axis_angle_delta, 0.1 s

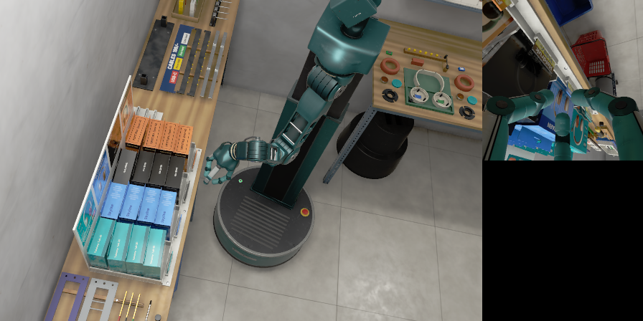R 397 -222 155, 44 -27 -86, 62 78 7, 24, tips 0 -21 153, 18 10 152, -18 10 152. Base. Camera 1152 6 1594, -52 -10 -85, -42 90 15

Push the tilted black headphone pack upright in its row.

position: 0.0 0.0 2.2; rotation: 0.54 0.83 0.16 0.1; gripper: 2.5; thumb: 0.0 -0.1 0.0; index: 0.0 0.0 0.0; middle: 0.0 0.0 0.0
base: 0.0 0.0 0.0
